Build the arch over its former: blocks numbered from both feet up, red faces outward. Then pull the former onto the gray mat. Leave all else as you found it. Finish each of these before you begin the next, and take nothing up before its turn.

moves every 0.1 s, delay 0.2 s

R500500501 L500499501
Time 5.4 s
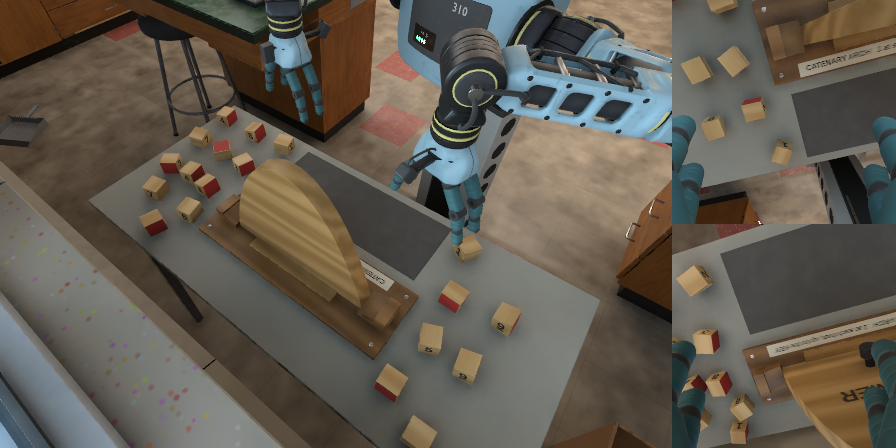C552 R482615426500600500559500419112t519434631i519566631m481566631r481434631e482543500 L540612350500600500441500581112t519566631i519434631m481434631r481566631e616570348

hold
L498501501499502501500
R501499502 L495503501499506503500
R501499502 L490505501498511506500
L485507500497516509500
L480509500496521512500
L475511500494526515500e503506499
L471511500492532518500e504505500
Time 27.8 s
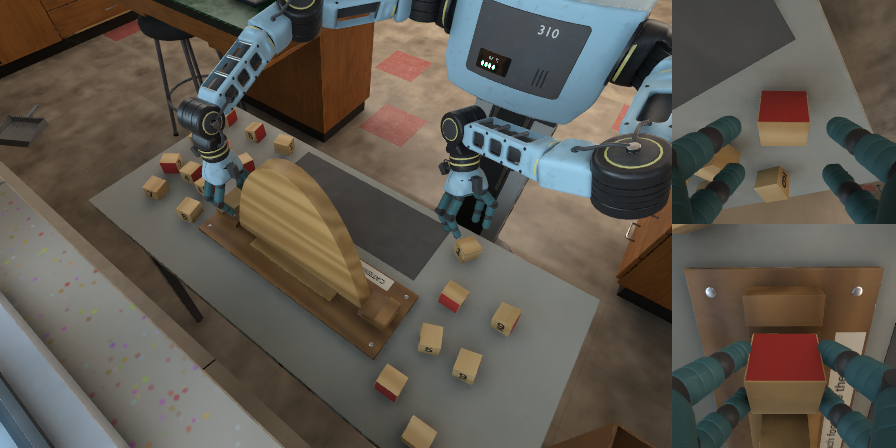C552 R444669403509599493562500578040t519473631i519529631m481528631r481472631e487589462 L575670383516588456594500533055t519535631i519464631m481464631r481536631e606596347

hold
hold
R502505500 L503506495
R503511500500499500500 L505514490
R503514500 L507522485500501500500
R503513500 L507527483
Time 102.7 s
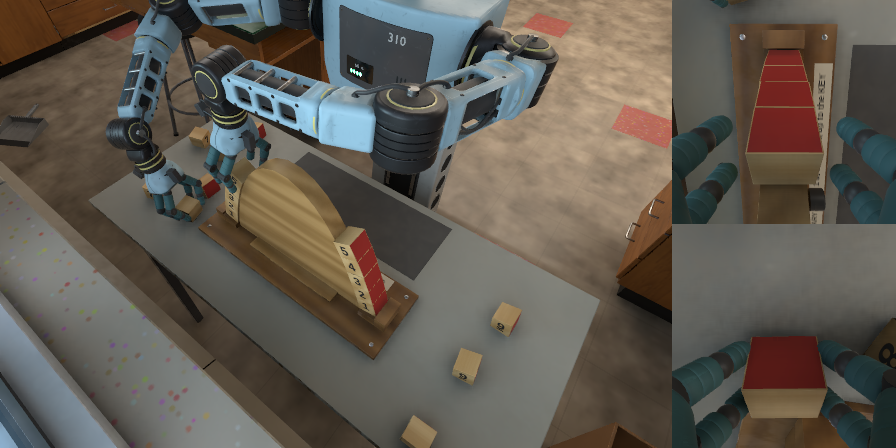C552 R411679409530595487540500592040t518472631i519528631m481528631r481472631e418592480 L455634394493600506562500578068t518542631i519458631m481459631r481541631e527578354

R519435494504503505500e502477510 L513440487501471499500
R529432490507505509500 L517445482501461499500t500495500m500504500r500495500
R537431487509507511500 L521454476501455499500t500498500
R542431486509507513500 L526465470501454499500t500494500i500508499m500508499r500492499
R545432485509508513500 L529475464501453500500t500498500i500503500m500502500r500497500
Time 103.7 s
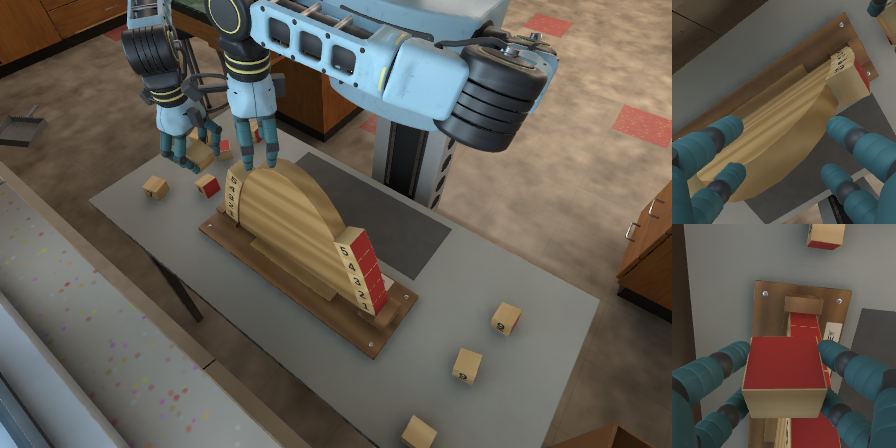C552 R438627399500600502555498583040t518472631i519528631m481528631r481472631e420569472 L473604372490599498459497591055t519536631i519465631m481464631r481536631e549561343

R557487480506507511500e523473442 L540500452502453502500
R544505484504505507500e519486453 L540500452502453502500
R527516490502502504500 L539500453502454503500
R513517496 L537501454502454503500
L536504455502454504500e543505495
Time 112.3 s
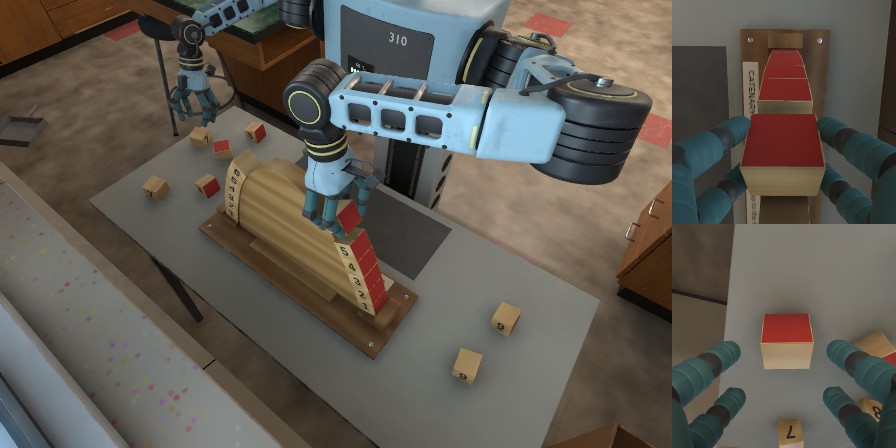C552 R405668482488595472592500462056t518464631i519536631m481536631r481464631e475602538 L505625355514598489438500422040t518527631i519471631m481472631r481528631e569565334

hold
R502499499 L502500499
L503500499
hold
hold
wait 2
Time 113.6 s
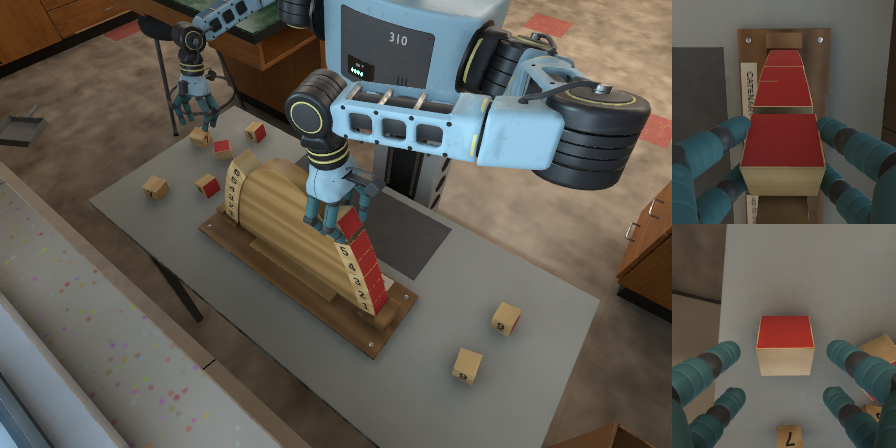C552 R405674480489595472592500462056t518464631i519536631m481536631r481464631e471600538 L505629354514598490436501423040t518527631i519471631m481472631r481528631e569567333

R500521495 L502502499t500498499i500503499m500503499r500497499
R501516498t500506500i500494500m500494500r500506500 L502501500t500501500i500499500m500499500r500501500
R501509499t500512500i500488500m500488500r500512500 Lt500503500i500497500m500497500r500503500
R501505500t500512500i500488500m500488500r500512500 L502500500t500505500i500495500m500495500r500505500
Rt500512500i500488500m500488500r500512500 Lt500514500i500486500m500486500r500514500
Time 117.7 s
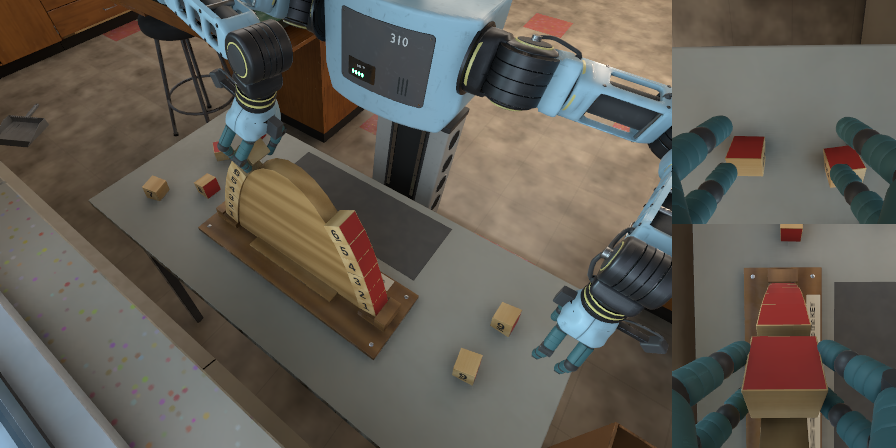C552 R465617387476595520562500578040t518472631i519528631m481528631r481472631e434559438 L594656312500600500436500423067t518542631i519458631m481458631r481541631e642596372

hold
hold
hold
R499499503 L499499502
R498500503 L498498502
hold
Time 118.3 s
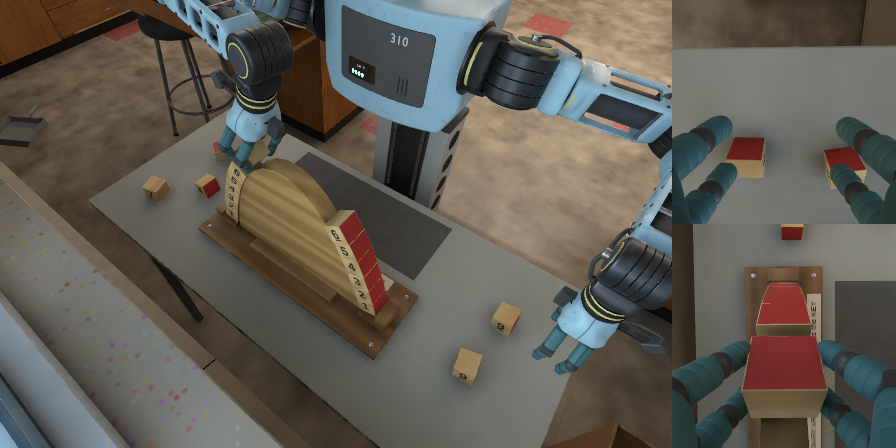C552 R465617387476595520562500578040t518472631i519528631m481528631r481472631e434559438 L595656312500600500436500423067t518542631i519458631m481458631r481541631e642596372

hold
hold
hold
R499505502
R499510503
R497513504501500500500
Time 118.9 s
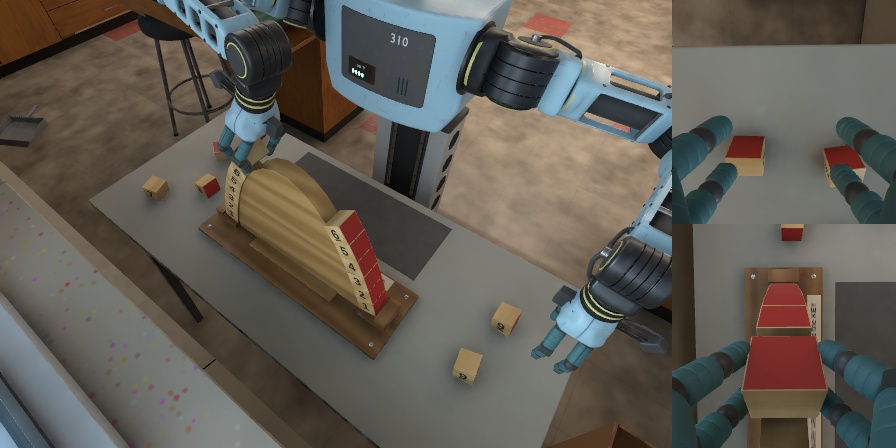C552 R464618387476595520562500578040t518472631i519528631m481528631r481472631e434559439 L594656312500600500436500423067t518542631i519458631m481458631r481541631e642596372

R497512504
R497508504
R498505503t500506499i500489498m500490498r500510498
Rt500502499i500496499m500497499r500503499
Rt500499500i500501500m500501500r500499500
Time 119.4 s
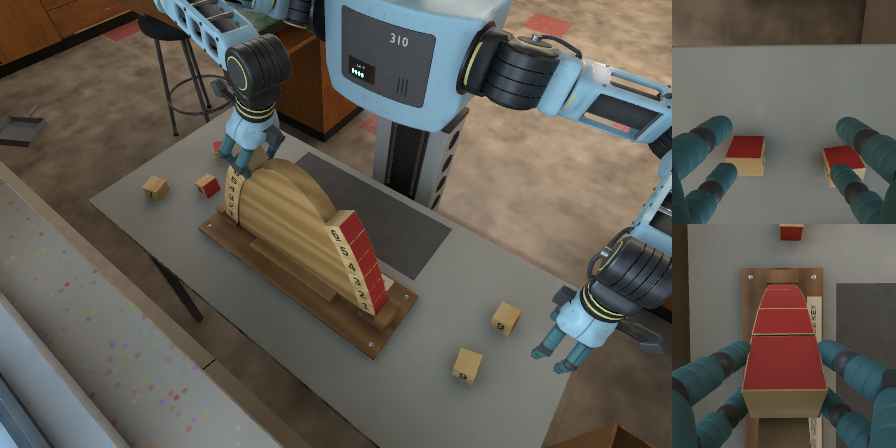C552 R463622388476595521562499578040t518472631i519528631m481528631r481472631e433561439 L594656312500600500436500423067t518542631i519458631m481458631r481541631e642596372

Rt500497500i500503500m500503500r500497500
Rt500495500i500505500m500505500r500495500
Rt500486500i500514500m500514500r500486500
Rt500488500i500512500m500512500r500488500
Rt500492500i500508500m500508500r500492500
Rt500498500
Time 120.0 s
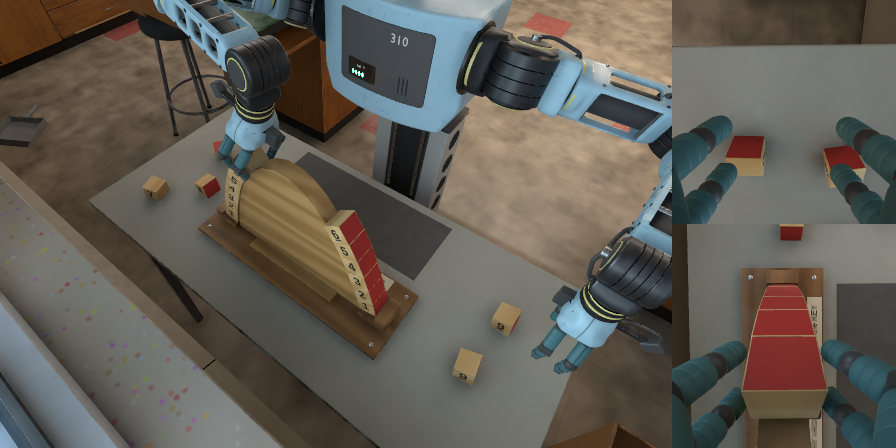C552 R463622388476595521562499578058t518462631i519537631m481537631r481463631e432561439 L594656312500600500436500423067t518542631i519458631m481458631r481541631e642596372

hold
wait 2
R502491500
R503480498
R499466499499500499500e505484506
R490459504499499497500e503477517
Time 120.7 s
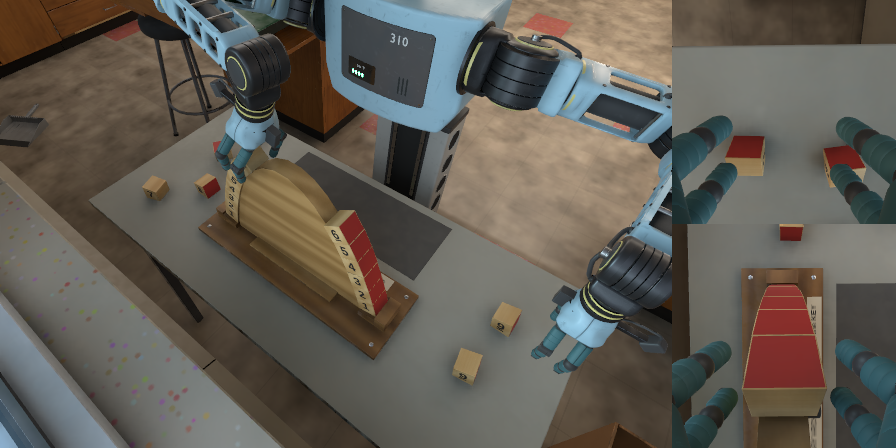C552 R464620388476595521562499578068t518458631i519542631m481541631r481458631e433560439 L594656312500600500436500423067t518542631i519458631m481458631r481541631e642596372

R470464515497497494500e490484536
R450475526496496492500t500505500i500495500m500495500r500505500
R435485534496495491500
R430492537496495490500t500505500
R430499537496495490500t500503500i500496500m500496500r500504500
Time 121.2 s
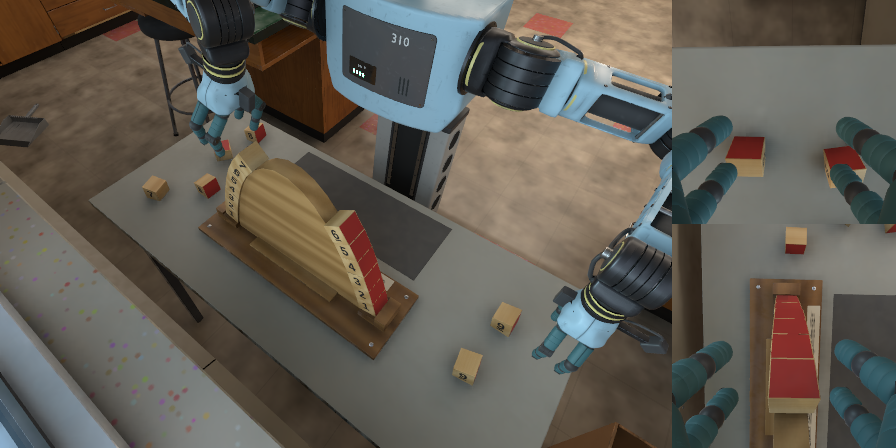C552 R451607393483597516559497581062t518461631i519539631m481539631r481461631e428556455 L594656312500600500436500423067t518542631i519458631m481458631r481541631e642596372

R431508536495494490500t500506500i500491499m500491499r500509499
R434520535495494490500t500502500i500497500m500497500r500503500 L501500501
R437532534495494490500t500499500i500501500m500501500r500499500e494530549
R443544531495494490500t500498500
R448553528494494491500
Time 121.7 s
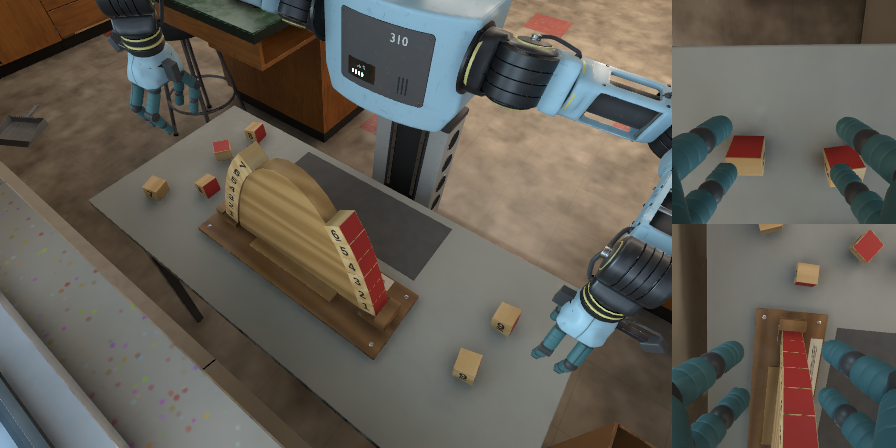C552 R423612408498600507551494586052t518466631i519533631m481533631r481467631e421569479 L594656312500600500436500423067t518542631i519458631m481458631r481541631e642596372

R453559526494495491500
R455562525494495492500
R457563524494495492500
R457564524494495492500
R458564523494495492500
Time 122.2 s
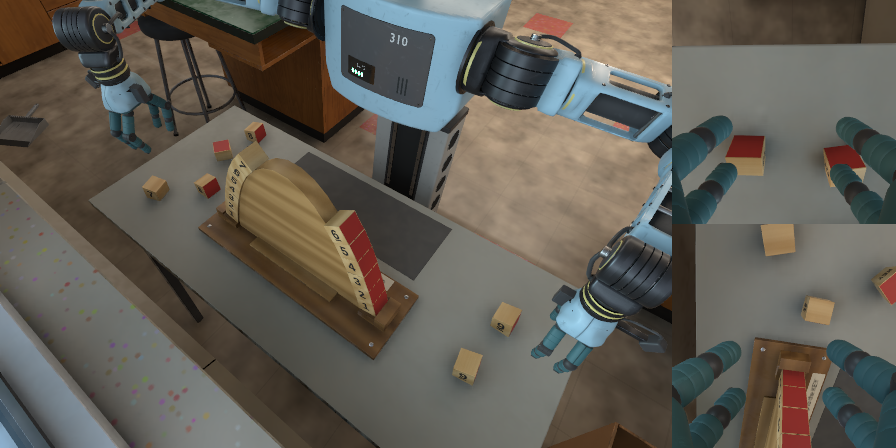C552 R403635418513599499544495590056t518464631i519536631m481536631r481464631e421580491 L594656312500600500436500423067t518542631i519458631m481458631r481541631e642596372

R458564523493495492500
R461560522493495493500
R464553520494496494500
R472542515495497496500e496511481
R480530511497498498500
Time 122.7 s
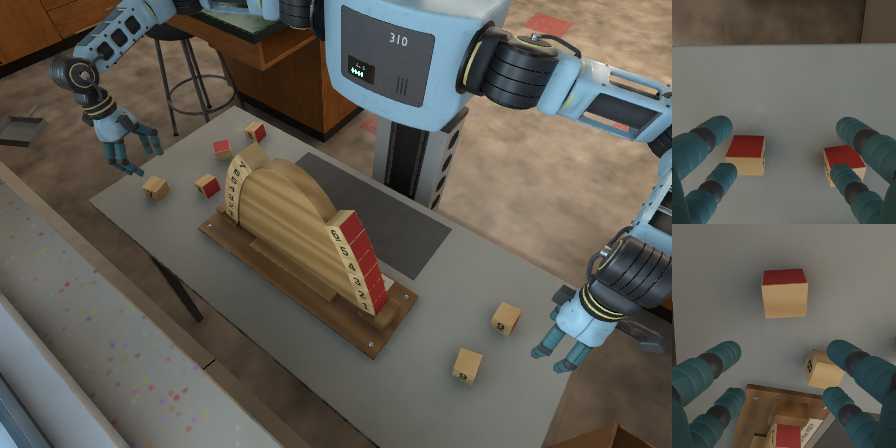C552 R386660427526596492536498593056t518464631i519536631m481536631r481464631e419588487 L594656312500600500436500423067t518542631i519458631m481458631r481541631e642596372

R489517506
R495508504
hold
hold
hold
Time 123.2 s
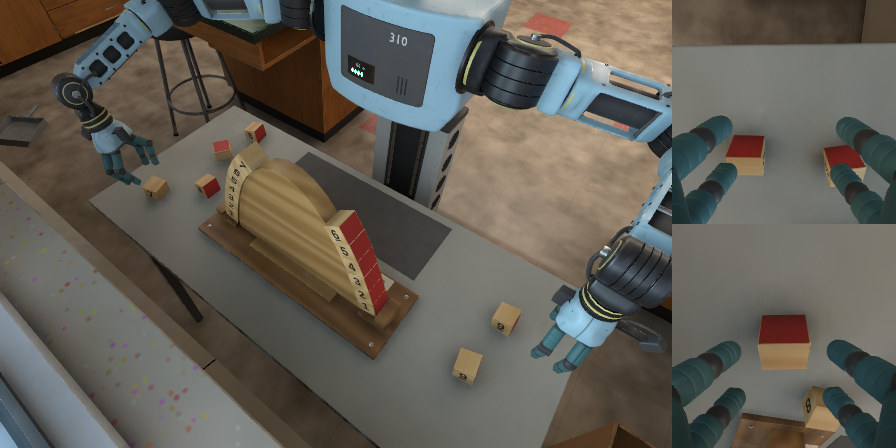C552 R381668429529595490535499594056t518464631i519536631m481536631r481464631e419590483 L594656312500600500436500423067t518542631i519458631m481458631r481541631e642596372

R501500500499500500500
hold
R502502500
R504507500
R507515499
R510522497500499500500
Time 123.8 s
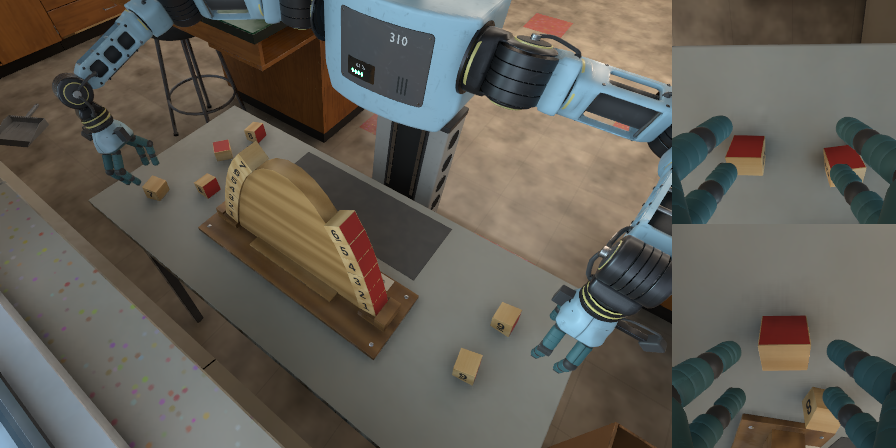C552 R381669429528595489535500594056t518464631i519536631m481536631r481464631e419590483 L594656312500600500436500423067t518542631i519458631m481458631r481541631e642596372

R511526497
R510527497
R508524498
R505519499
R503513500t500512500i500488500m500488500r500512500
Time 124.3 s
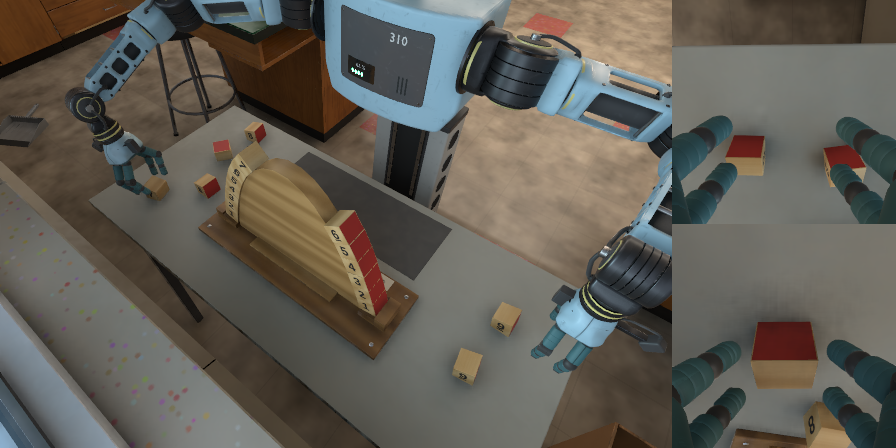C552 R385679428529595490534500594056t518464631i519536631m481536631r481464631e419593481 L594656312500600500436500423067t518542631i519458631m481458631r481541631e642596372

R501508501
R500504501t500512500i500488500m500488500r500512500
Rt500501500i500498500m500497500r500502500
Rt500504499i500493498m500493498r500506498
Rt500507498i500487497m500488497r500511497
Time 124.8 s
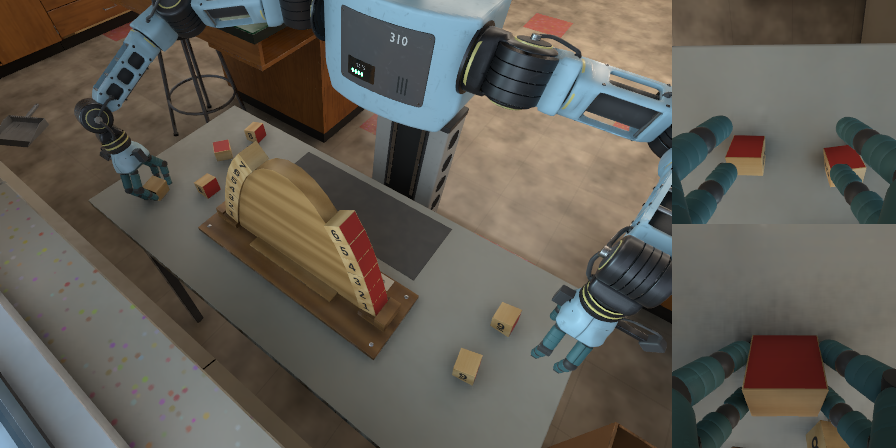C552 R385683427529595489534500594041t518472632i519530632m481529632r481472632e419595480 L594656312500600500436500423067t518542631i519458631m481458631r481541631e642596372

Rt500509497i500485496m500485496r500514496
hold
R500499501
R500491501
R501479501
R502462500499499500500
R505449498498497500500
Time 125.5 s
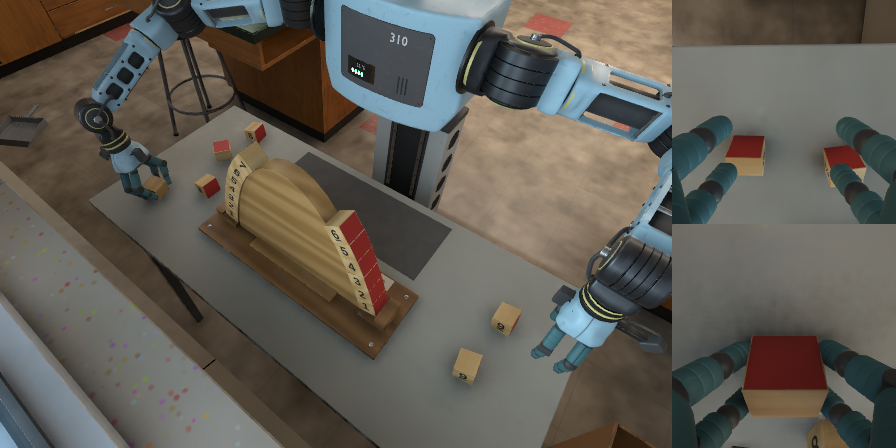C552 R385681427529595490534500594040t518473630i519529631m481528631r481472631e419594481 L594656312500600500436500423067t518542631i519458631m481458631r481541631e642596372

R513441493496489501500
R524438486494481502500
R534437479491473503500
R540437475490467504500
R543438473489464504500e503484506
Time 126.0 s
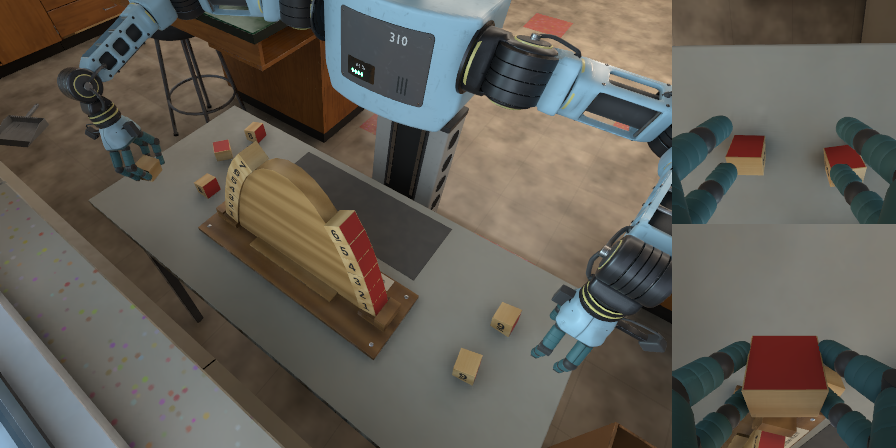C552 R392658423528595488517507598040t518473630i519529631m481528631r481472631e420587490 L594656313500600500436500423067t518542631i519458631m481458631r481541631e642596372

R545439473489463505500
R545439473488463504500
R545439473488463504500
R545439472488463504500
R546440471489462505500
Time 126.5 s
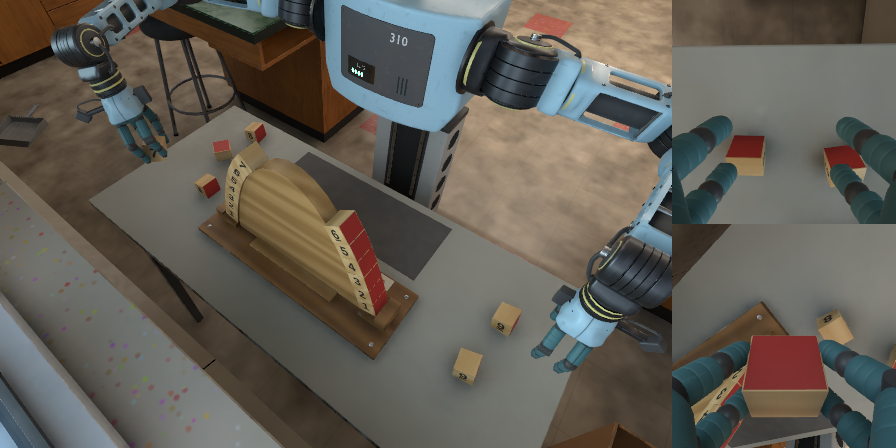C552 R409632412527595487465522591040t518473630i519529631m481528631r481472631e421581491 L594656312500600500436500423067t518542631i519458631m481458631r481541631e642596372

R549444469489461505500
R552449466488461506500e498478470
R556458463488461505500e499479465
R559467459487460506500e501479459
R562478456488461506500e503481454
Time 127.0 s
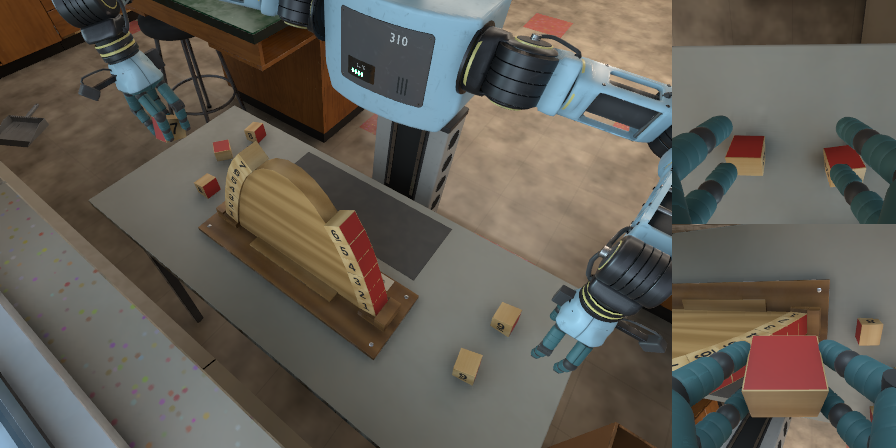C552 R430610398526596486421529554040t518473630i519529631m481528631r481472631e420573481 L594656312500600500436500423067t518542631i519458631m481458631r481541631e642596372

R563487454488461506500
R564493452488462506500
R564497452488463505500
R564499452488463505500
R564500452488463506500e522493441
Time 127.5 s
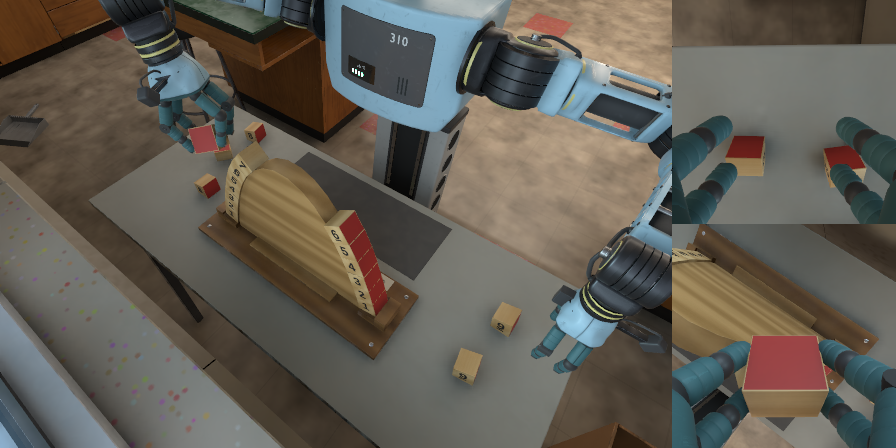C552 R455604378525596485403525499040t518473630i519529631m481528631r481472631e422567459 L594656312500600500436500423067t518542631i519458631m481458631r481541631e642596372

R565501454488463506500e527494441
R567502457488462507500e531495445
R570505469488462507500
R570509481488462507500
R560519496490469505500
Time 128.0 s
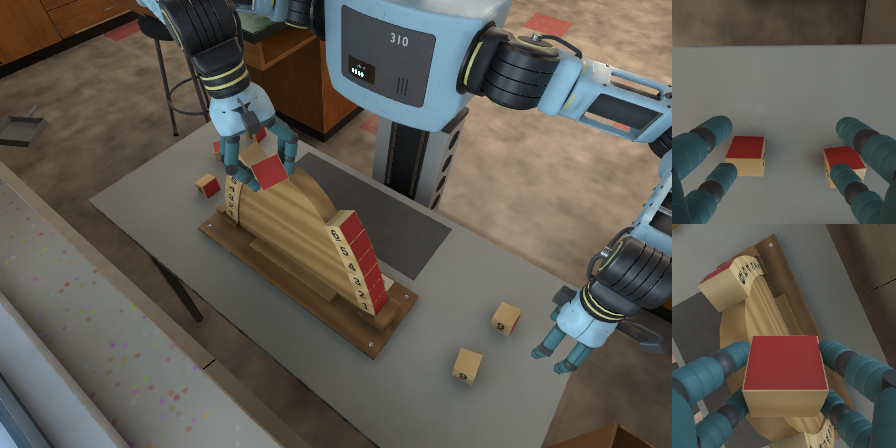C552 R482605359524596484417512446040t518473630i519529631m481528631r481472631e433564435 L594656312500600500436500423067t518542631i519458631m481458631r481541631e642596372

R544529505492477503500
R525532507495487501500
R511529506
R503518503499498500500
R501509502
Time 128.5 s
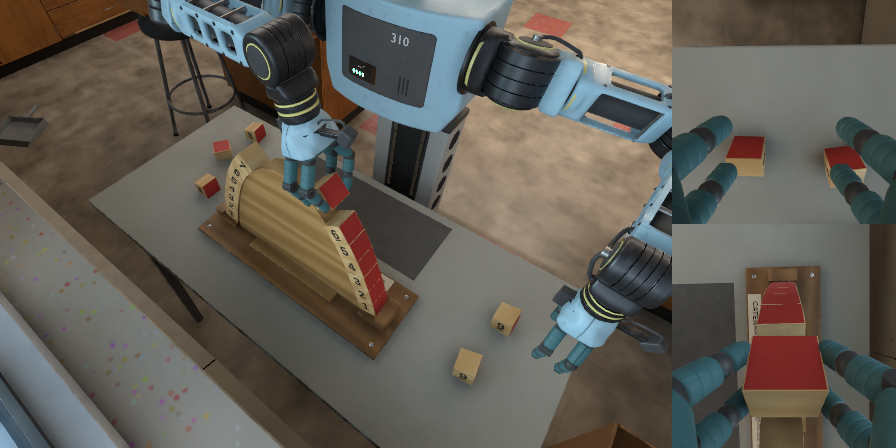C552 R500615358524595482437501422040t518473630i519529631m481528631r481472631e438568428 L594656312500600500436500423067t518542631i519458631m481458631r481541631e642596372

hold
hold
hold
hold
R500505501499500500500
R501510501
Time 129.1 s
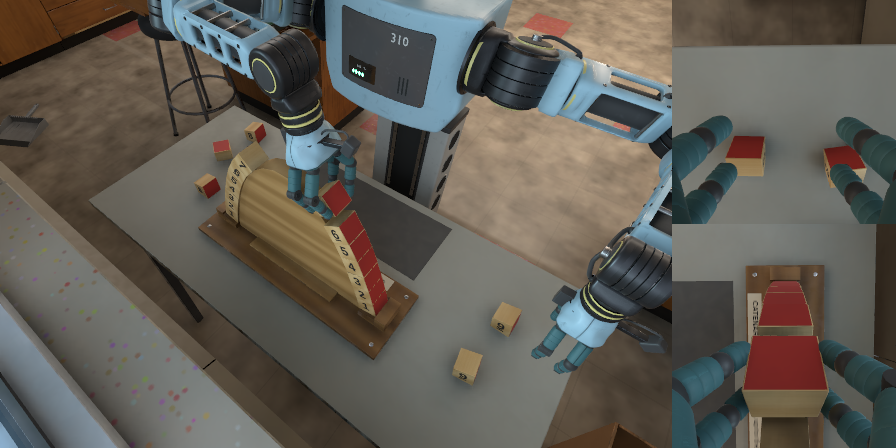C552 R500617359524595482438501422040t518473630i519529631m481528631r481472631e437569427 L594656312500600500436500423067t518542631i519458631m481458631r481541631e642596372

R502513500499499500500
R503512499499499500500
R503508499
R502504500t500506499i500489497m500489497r500510498
Rt500502499i500496499m500496499r500503499
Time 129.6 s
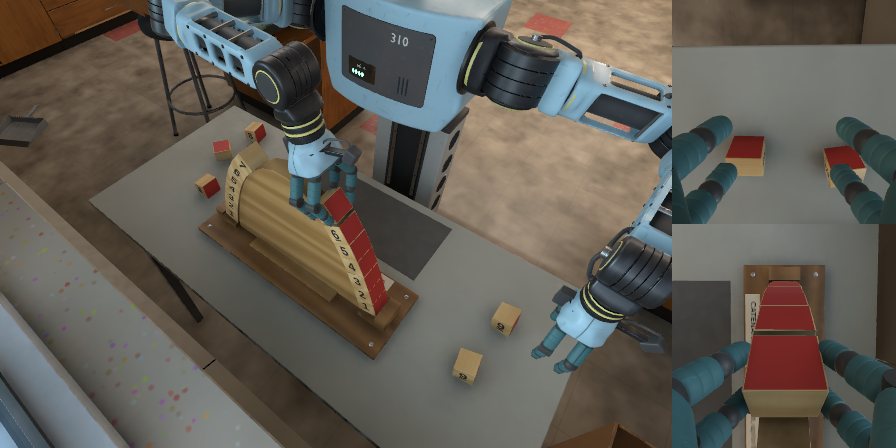C552 R501622358524595481438500421040t518473630i519529631m481528631r481472631e437571427 L594656312500600500436500423067t518542631i519458631m481458631r481541631e642596372

Rt500499500i500501500m500501500r500499500
R500500501t500497500i500503500m500503500r500497500
Rt500495500i500505500m500505500r500495500
Rt500486500i500514500m500514500r500486500
Rt500488501i500511500m500512500r500488500
Rm500508500
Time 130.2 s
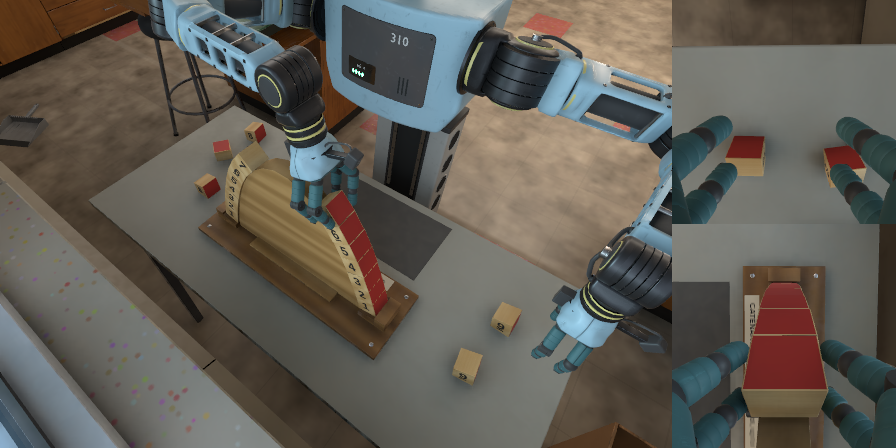C552 R501623357524595481438500421048t518468630i519532631m481532631r481468631e438571426 L594656312500600500436500423067t518542631i519458631m481458631r481541631e642596372

Rt500498500r500497500
Ri500501500
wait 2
R497490504
R495480507
R491465514500500502500e497482511
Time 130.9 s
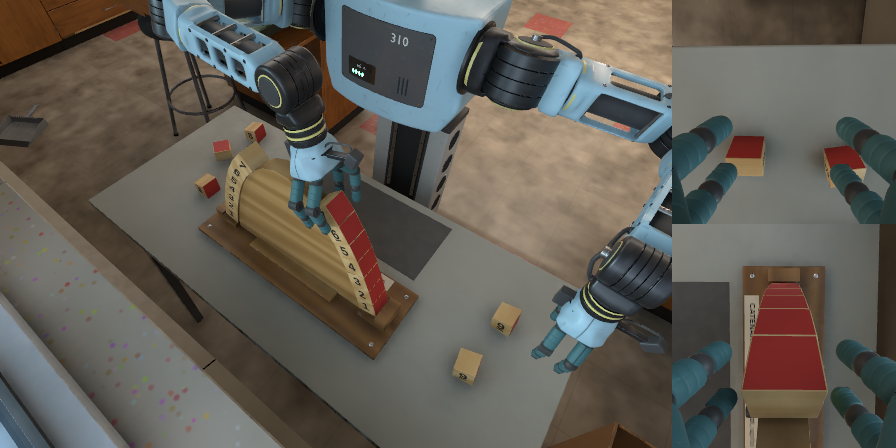C552 R501622357524595481438500421068t518458631i519542631m481542631r481458631e438571426 L594656312500600500436500423067t518542631i519458631m481458631r481541631e642596372

R488457522502500503500e496476516
R486457539504499507500
R486465555507498510500
R486478568508497513500
R486492574510496515500
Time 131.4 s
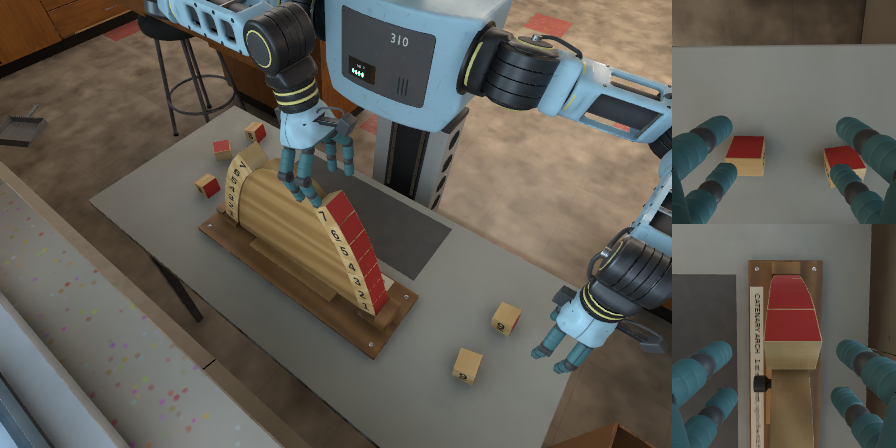C552 R497608366520596482439498421068t518458631i519542631m481542631r481458631e435562434 L594656312500600500436500423067t518542631i519458631m481458631r481541631e642596372

R487512572511496516500
R488529566512496516500
R490542553511497515500e497500506
R493547541510497513500
R495541529508498510500
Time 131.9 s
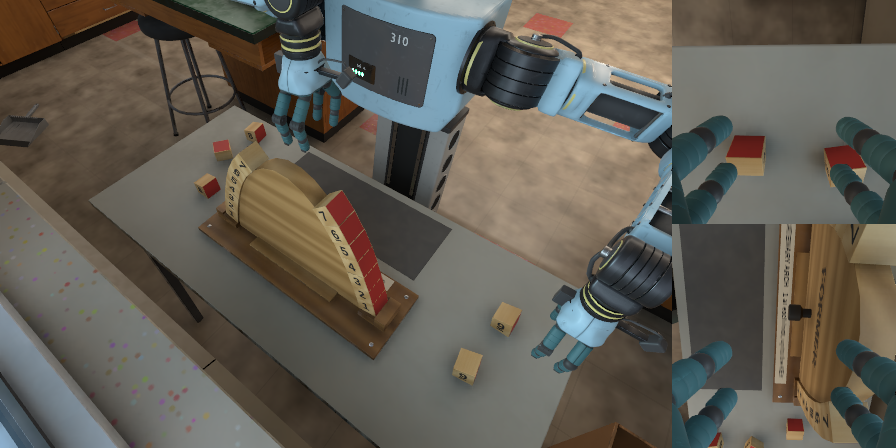C552 R491610395500600496444496418068t518458631i519542631m481542631r481458631e431559444 L594656312500600500436500423067t518542631i519458631m481458631r481541631e642596372

R497531520506498507500
R498517512
R499508507
hold
hold
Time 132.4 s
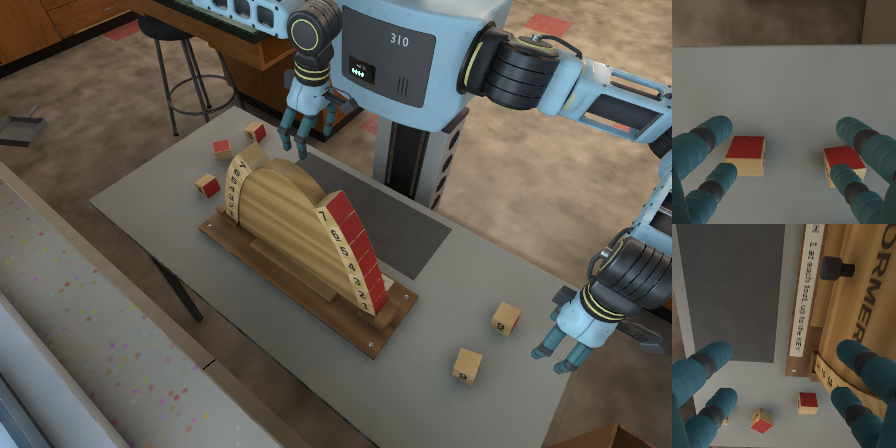C552 R489624404488599504446497416068t518458631i519542631m481542631r481458631e431560442 L594656312500600500436500423067t518542631i519458631m481458631r481541631e642596372

hold
B499500500
B493504500
B482510500
B470517500
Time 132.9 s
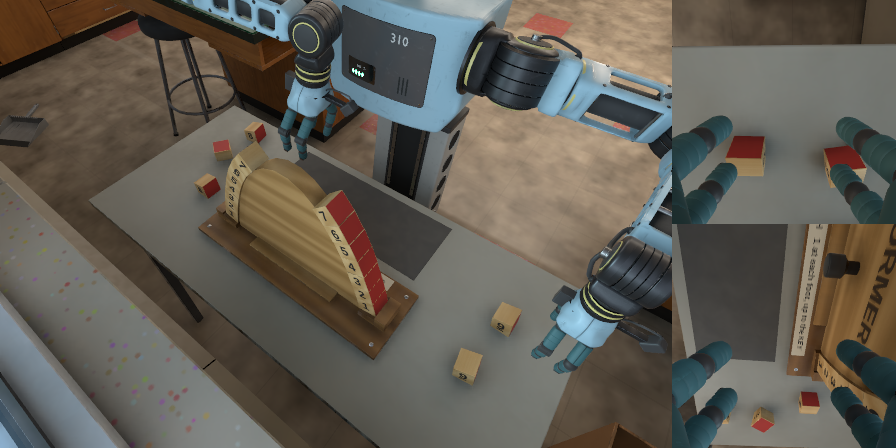C552 R490625405488599505446498416068t518458631i519542631m481542631r481458631e432560442 L595656313501600500436501423067t518542631i519458631m481458631r481541631e643596373

B459522500
B451526499
B446529499
B446529500
B450527500
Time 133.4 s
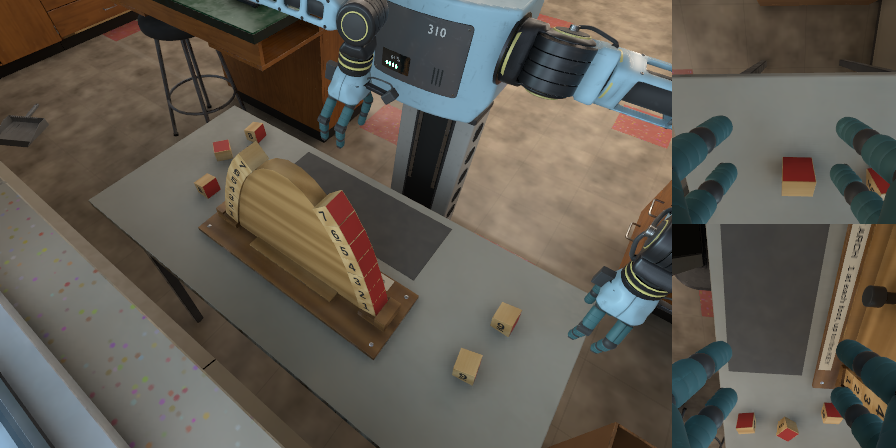C552 R514624416488599505446497416068t518458631i519542631m481542631r481458631e455560452 L618656323500600500436500423067t518542631i519458631m481458631r481541631e666596383

B456524500
B465519499
B476513500
hold
hold
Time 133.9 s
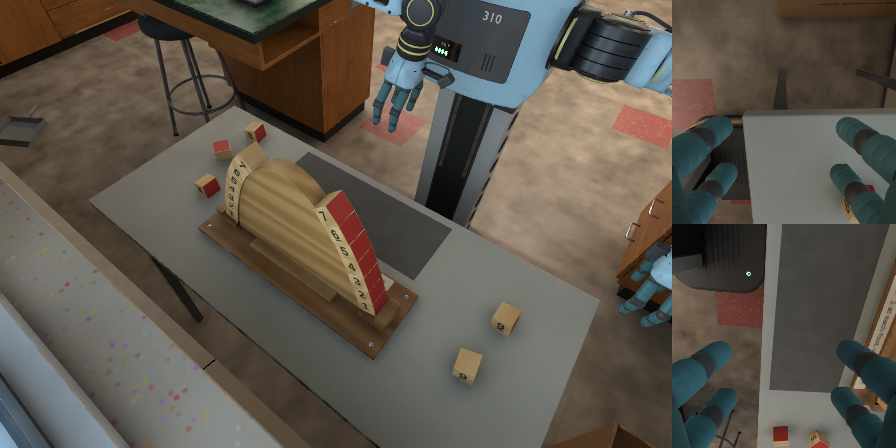C552 R536624425487599505446497416068t518458631i519542631m481542631r481458631e477561462 L641656332500600500436500423067t518542631i519458631m481458631r481541631e688596391

hold
hold
hold
hold
hold
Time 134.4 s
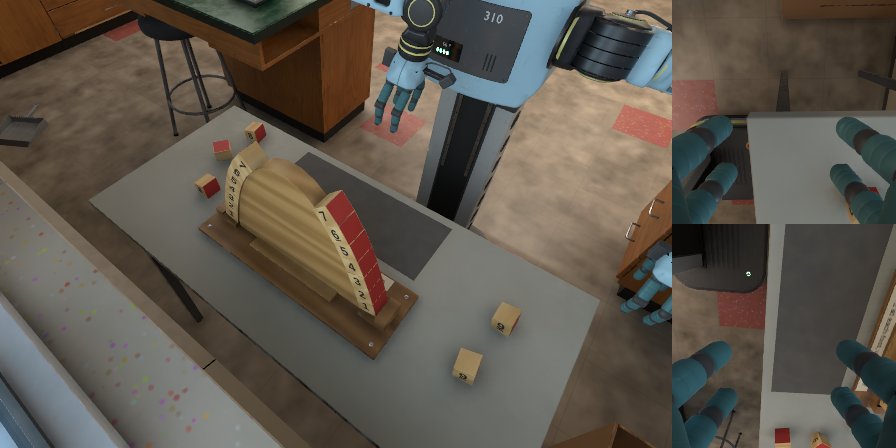C552 R535624425488599505446497416068t518458631i519542631m481542631r481458631e478560462 L640656332500600500436500423067t518542631i519458631m481458631r481541631e688596392

hold
hold
R490496499t500505500i500495500m500495500r500505500
R480492496500500501500
R464487491501500501500t500505500i500495500r500505500
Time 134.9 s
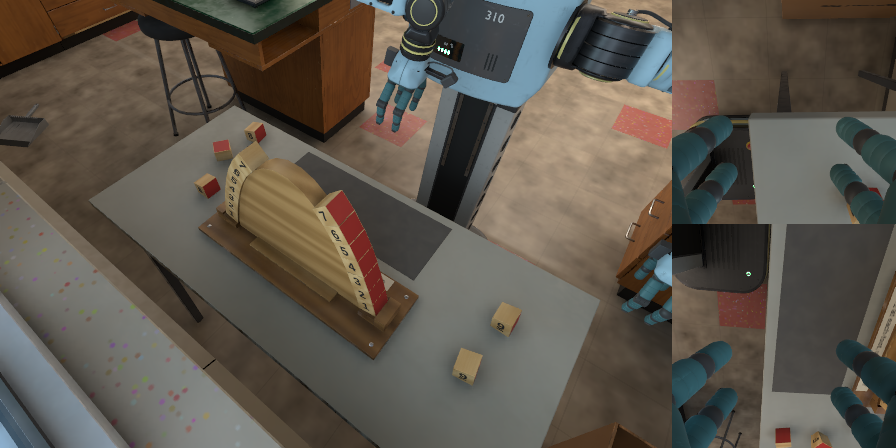C552 R535624425488599505446497416067t518459631i519542631m481541631r481459631e477561462 L641656332500600500436500423067t518542631i519458631m481458631r481541631e688596392

R450483486501500502500i500497500m500497500r500503500
R438479482501500502500t500506500i500491499m500491499r500509499
R431476480501499503500t500502500i500497500m500497500r500503500e490502526
R428474480502499503500t500499500i500500501m500501500r500499500
R427473480502499504500i500503500m500503500r500497500
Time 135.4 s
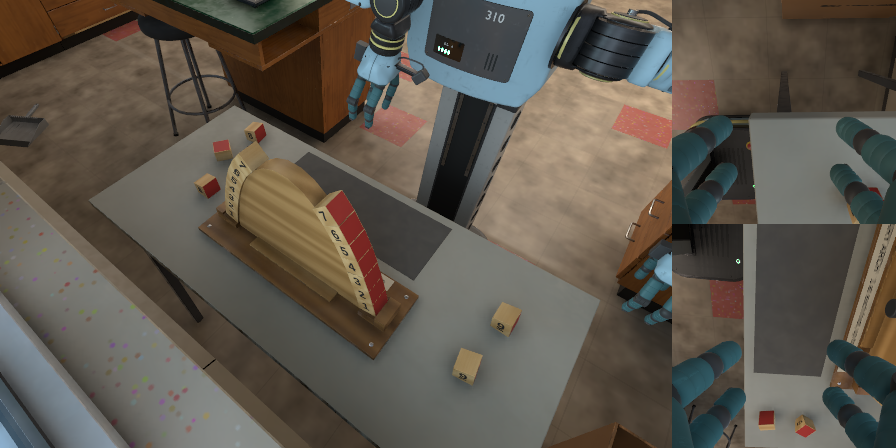C552 R515617418486599506446498416051t518466631i519533631m481533631r481467631e472563473 L641656332500600500436500423067t518542631i519458631m481458631r481541631e688596392

R427473480t500498500
R426474479501500504500r500499500
R426474480501500504500e504491500
R426475480502499504500e508486494
R426476482502499504500e509487490
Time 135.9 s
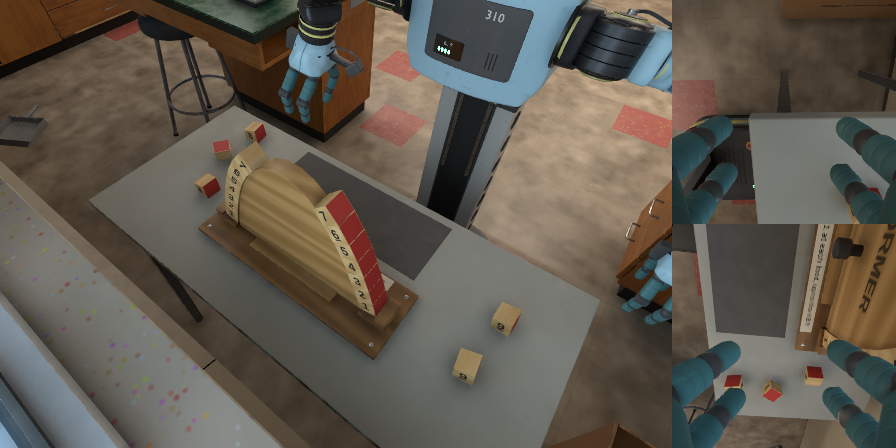C552 R484606409484598509447499415056t518464631i519536631m481536631r481464631e471563477 L641656332500600500436500423067t518542631i519458631m481458631r481541631e688596392

R426480488501499505500
R431496504501499505500
R440514523502499506500
R458533541502499505500
R476545553502499505500
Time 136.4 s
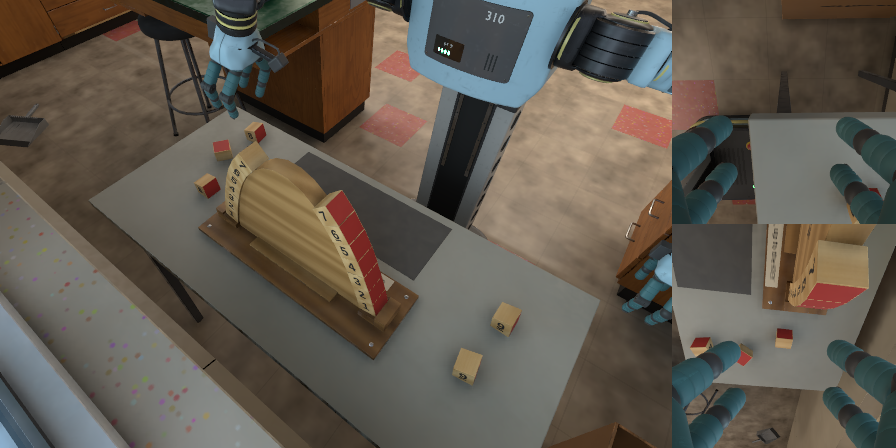C552 R455602407479597512448499414056t518464631i519536631m481536631r481464631e472561476 L641656332500600500436500423067t518542631i519458631m481458631r481541631e688596392

R490551559
R497553560502500503500
R499554560502500502500
R500555560502500502500
R500554559502500502500
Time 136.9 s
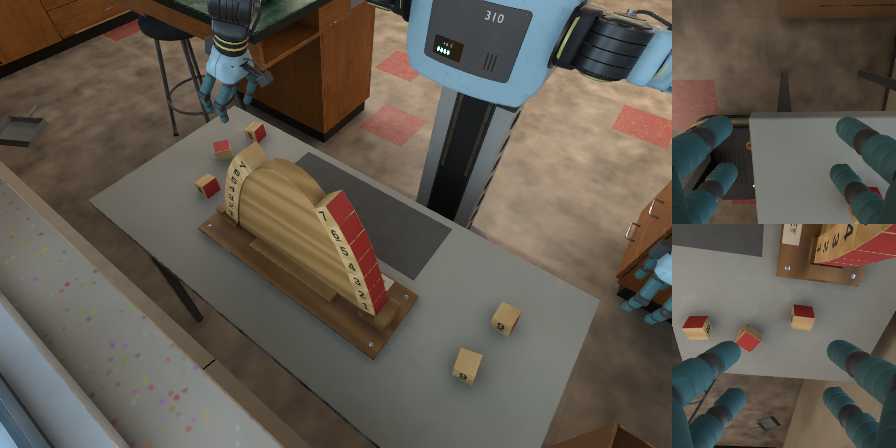C552 R448622430473595514449498414056t518464631i519536631m481536631r481464631e466572499 L641656332500600500436500423067t518542631i519458631m481458631r481541631e688596392

R500554560502500502500
R500554560502500502500
R500554560502499501500
R501554560503499502500
R501553559
